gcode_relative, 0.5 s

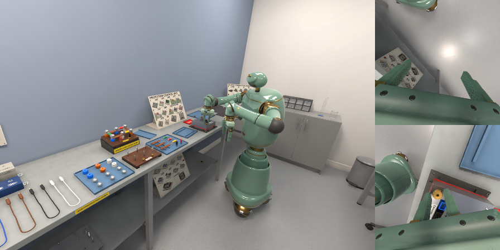R 509 -29 84, 0 0 -100, 99 -13 0, 28. L 433 331 123, 1 0 -100, -1 100 0, 110. Base. Camera 817 1422 627, -9 -93 -37, -100 7 7

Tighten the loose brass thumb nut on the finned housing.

T1 G91 G1 X0.3 Y-0.3 Z-1.2 A0.1 B-0.3 C30.7 S27.6
